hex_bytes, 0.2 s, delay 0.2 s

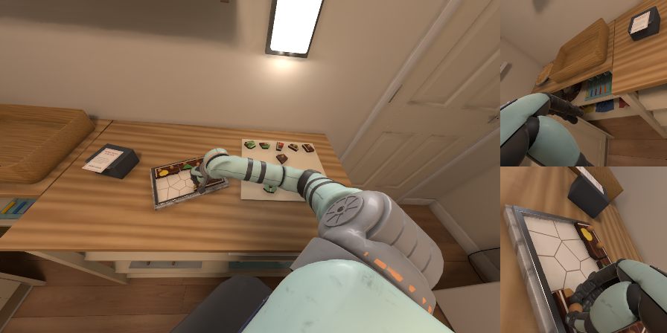R -144 540 388, 0 100 0, -80 0 60, 7, tips 13 29 104, 20 49 105, 5 49 105. L -519 276 -130, 0 100 0, 67 0 -74, 81, tips 13 10 103, 18 -89 104, 3 -90 105. Base. Head -42 42. Camera 578, 7 73 68, 100 -9 0

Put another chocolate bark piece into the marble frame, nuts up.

800800800800800800D087FF7E67FF8038247FF800812802800800800800800800000800800800800800800800800800800800800800800
